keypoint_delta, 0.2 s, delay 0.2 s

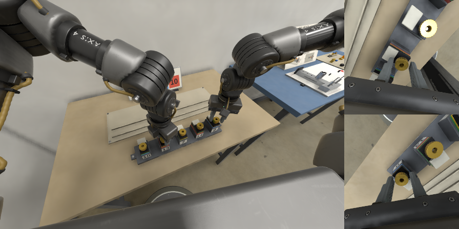R 202 415 315, 0 100 0, -98 0 18, 37. L -35 415 217, 0 100 0, 67 0 -74, 37. Base. Head -10 50. Camera 1363, 0 77 64, 100 0 0

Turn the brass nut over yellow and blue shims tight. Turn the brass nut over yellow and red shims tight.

R500500500487499549514499452 L500500500520500546482500453 B500500500 E499500
